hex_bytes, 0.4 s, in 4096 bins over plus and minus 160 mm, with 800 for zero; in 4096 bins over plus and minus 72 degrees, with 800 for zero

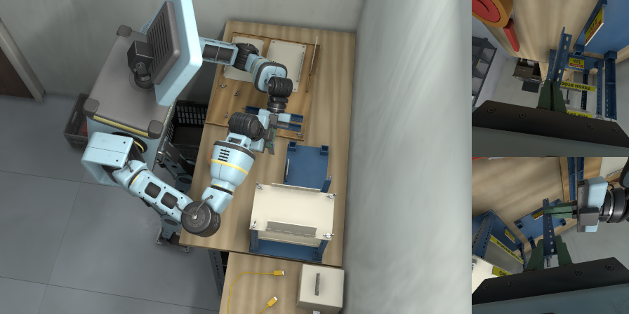R 81 1472 825, 40 89 22, 23 -33 92, 22. L 86 1574 868, -18 62 -77, 97 -1 -23, 3. Base. Camera 1778, -2 89 46, 100 2 0

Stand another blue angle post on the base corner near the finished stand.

800800800800800800FFF804802802800800800DB9800800800
